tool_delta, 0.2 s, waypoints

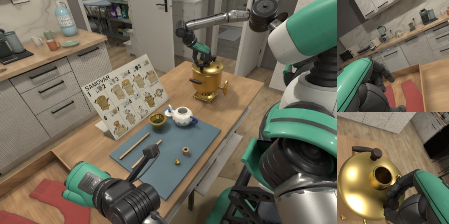R 141 456 899, 0 100 1, 99 0 14, 19, tips 15 32 124, 24 64 125, 6 68 125, -10 43 56, -22 42 51. L -218 419 241, -34 86 37, 83 46 -31, 32, tips 16 -14 124, 15 -79 126, 6 -44 74, -10 -40 66, -21 -39 60. Base. Camera 699, -4 65 76, 100 6 0

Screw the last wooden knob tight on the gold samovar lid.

R500500500501500455505t500497500i500502500m500502500r500501499l501499502 L499500500499500501499t500500500i501500499m500500500r500500499l500501500 B500500501
